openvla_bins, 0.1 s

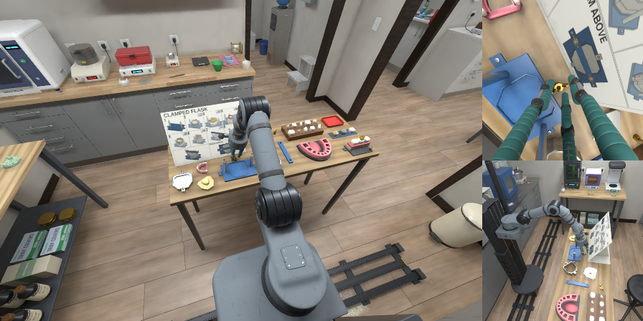R -37 -29 1069, -14 48 87, -52 -78 35, 36. Base. Camera 819, 0 -66 -75

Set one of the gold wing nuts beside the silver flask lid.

128 129 130 128 128 127 71 128 128 128
